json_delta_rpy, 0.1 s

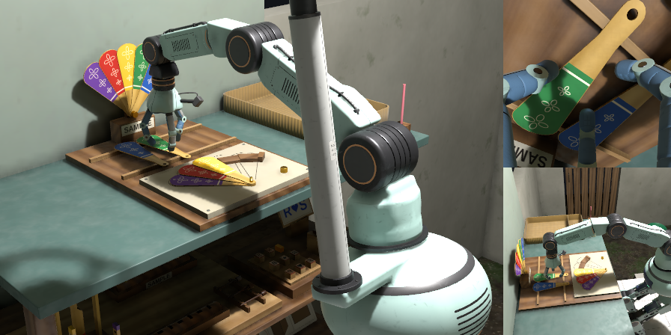R 648 5 61, 0 0 -100, -15 99 0, 60, tips 0 -38 146, 33 19 147, -33 19 146. Base. Camera -823 1080 773, 67 -63 -40, -69 -73 -1

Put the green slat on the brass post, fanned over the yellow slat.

{"arm": {"position": {"x": -0.7, "y": -0.5, "z": -8.1}, "grip": 0.32, "thumb": {"thumb_x": 0.0, "thumb_y": 5.0, "thumb_z": 0.0}, "middle": {"middle_x": 4.0, "middle_y": -2.0, "middle_z": 0.0}}}
